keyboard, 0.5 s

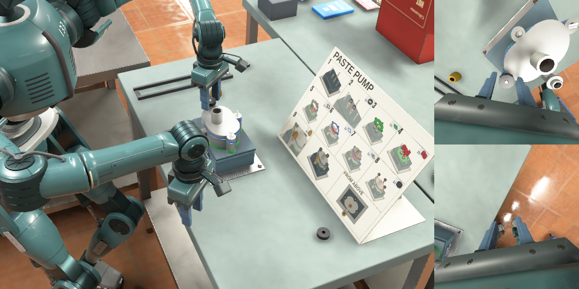R -52 900 767, 0 100 0, -45 0 -89, 37. L -16 912 1173, 0 100 -1, -54 0 -84, 42. Base. Camera 1044, 0 68 74, 100 0 0

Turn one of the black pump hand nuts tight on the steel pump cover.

L> q60
